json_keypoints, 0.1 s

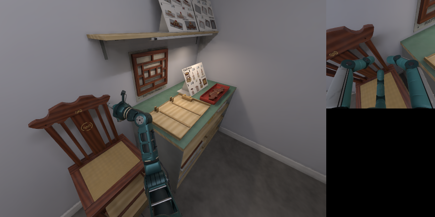R 23 669 214, -25 85 -46, 70 -17 -70, 35, tips 0 -26 152, 22 13 152, -23 13 152. Base. Head 67 36. Camera 64 81 607, 32 74 -59, 92 -39 0
{"arm": {"points": [53.3, 567.3, 269.3, 3.5, 674.0, 233.1, 42.0, 664.5, 194.5], "thumb": [0.0, -25.7, 152.5], "index": [22.4, 12.9, 152.4], "middle": [-22.8, 13.2, 152.2]}, "base": [0.0, 0.0, 0.000], "head": [1.168, 0.628]}

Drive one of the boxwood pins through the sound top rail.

{"arm": {"points": [83.4, 565.3, 270.5, 45.9, 664.3, 211.3, 70.9, 653.5, 188.2], "thumb": [0.0, -20.4, 150.4], "index": [13.1, 7.8, 148.9], "middle": [-15.7, 9.4, 149.6]}, "head": [1.166, 0.628]}
